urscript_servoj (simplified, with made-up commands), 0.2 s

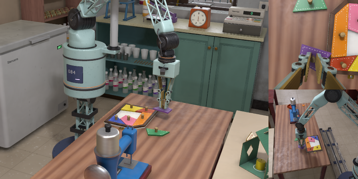R joints -62 48 102 1 30 66, 394 703 89, 0 1 -100, -8 -100 -1, 14. Torso joints 229. Camera 2113 1201 851, -87 -34 -36, -38 93 4
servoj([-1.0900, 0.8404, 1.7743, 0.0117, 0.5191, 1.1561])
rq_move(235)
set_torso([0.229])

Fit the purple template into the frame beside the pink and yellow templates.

servoj([-1.0687, 0.8259, 1.8160, 0.0007, 0.4974, 0.8198])
rq_move(254)
